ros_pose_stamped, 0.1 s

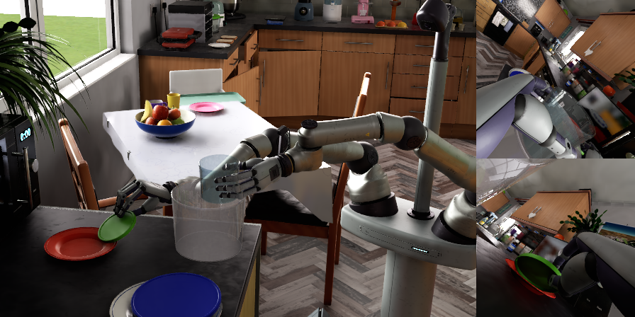R 847 -495 64, 83 -24 -51, 51 -7 86, 0, tips 16 44 135, 23 59 138, 6 59 137, -12 56 133. L 705 -250 201, 51 -84 -20, -85 -52 2, 97, tips 17 7 137, 28 -108 138, 6 -106 138, -16 -103 134. Camera 1935 789 846, -73 -59 -35, -63 77 1
right_pose: {position: {x: 0.8473, y: -0.4946, z: 0.0642}, orientation: {x: 0.674, y: 0.547, z: 0.284, w: 0.408}}
right_gripper: {position: 0.0000}
right_thumb: {thumb_x: 0.0165, thumb_y: 0.0437, thumb_z: 0.1353}
right_index: {index_x: 0.0231, index_y: 0.0593, index_z: 0.1379}
right_middle: {middle_x: 0.0055, middle_y: 0.0587, middle_z: 0.1367}
right_ring: {ring_x: -0.0122, ring_y: 0.0561, ring_z: 0.1330}
left_pose: {position: {x: 0.7045, y: -0.2497, z: 0.2010}, orientation: {x: 0.679, y: -0.370, z: 0.549, w: 0.317}}
left_gripper: {position: 0.0974}
left_thumb: {thumb_x: 0.0165, thumb_y: 0.0071, thumb_z: 0.1371}
left_index: {index_x: 0.0277, index_y: -0.1078, index_z: 0.1377}
left_middle: {middle_x: 0.0055, middle_y: -0.1059, middle_z: 0.1378}
left_ring: {ring_x: -0.0164, ring_y: -0.1026, ring_z: 0.1340}

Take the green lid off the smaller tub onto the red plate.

right_pose: {position: {x: 0.8475, y: -0.4947, z: 0.0639}, orientation: {x: 0.674, y: 0.548, z: 0.284, w: 0.406}}
right_thumb: {thumb_x: 0.0175, thumb_y: 0.0547, thumb_z: 0.1313}
right_index: {index_x: 0.0222, index_y: 0.0487, index_z: 0.1338}
right_middle: {middle_x: 0.0055, middle_y: 0.0559, middle_z: 0.1353}
right_ring: {ring_x: -0.0123, ring_y: 0.0538, ring_z: 0.1320}
left_pose: {position: {x: 0.7045, y: -0.2496, z: 0.2011}, orientation: {x: 0.679, y: -0.370, z: 0.549, w: 0.317}}
left_gripper: {position: 0.0824}
left_thumb: {thumb_x: 0.0176, thumb_y: -0.0329, thumb_z: 0.1391}
left_index: {index_x: 0.0287, index_y: -0.0809, index_z: 0.1387}
left_middle: {middle_x: 0.0055, middle_y: -0.0912, middle_z: 0.1377}
left_ring: {ring_x: -0.0194, ring_y: -0.0986, ring_z: 0.1340}
